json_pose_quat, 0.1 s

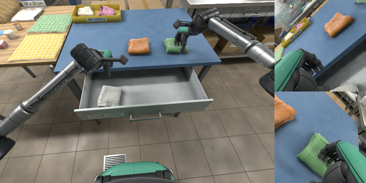R 705 -291 846, -2 0 -100, 100 5 -2, 57, tips 15 11 124, 21 83 125, 4 83 125, -13 83 121, -27 85 109. L 553 79 855, 15 -2 -99, -98 9 -15, 37, tips 15 -21 124, 21 -73 125, 4 -73 125, -12 -73 122, -28 -75 109. Base. Head -5 47. Camera 136 -13 1267, 57 -5 -82, -8 -100 1
{"right": {"position": [0.705, -0.291, 0.846], "rotation": [0.008, -0.689, -0.725, 0.006], "gripper": 0.057, "thumb": [0.015, 0.011, 0.124], "index": [0.021, 0.083, 0.125], "middle": [0.004, 0.083, 0.125], "ring": [-0.013, 0.083, 0.121], "little": [-0.027, 0.085, 0.109]}, "left": {"position": [0.553, 0.079, 0.855], "rotation": [0.049, -0.671, 0.738, -0.056], "gripper": 0.037, "thumb": [0.015, -0.021, 0.124], "index": [0.021, -0.073, 0.125], "middle": [0.004, -0.073, 0.125], "ring": [-0.012, -0.073, 0.122], "little": [-0.028, -0.075, 0.109]}, "base": [0.000, 0.000, 0.000], "head": [-0.080, 0.820]}

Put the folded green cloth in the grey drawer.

{"right": {"position": [0.705, -0.291, 0.832], "rotation": [0.008, -0.687, -0.727, 0.006], "ring": [-0.012, 0.083, 0.122]}, "left": {"index": [0.021, -0.072, 0.125], "middle": [0.004, -0.073, 0.126], "little": [-0.028, -0.074, 0.109]}}
